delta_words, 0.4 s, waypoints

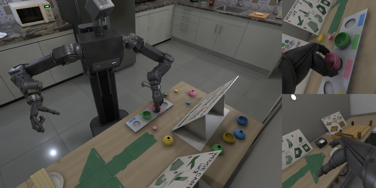R -405 564 476, 81 53 -25, -29 0 -96, 81, tips 13 -11 103, 20 89 104, 5 90 105, -8 34 56, -18 33 50. L 104 749 755, 12 99 1, -12 1 99, 53, tips 12 -6 105, 20 -72 105, 5 -71 105, -8 -35 47, -18 -35 42. Base. Camera 796, 0 65 76, 100 0 0

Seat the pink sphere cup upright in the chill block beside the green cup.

R right 0t500500500r500500500l500499501 L down 13 tipaway 0 close 14t500495500i500502500m500502500r500500500l500500500 B500500500
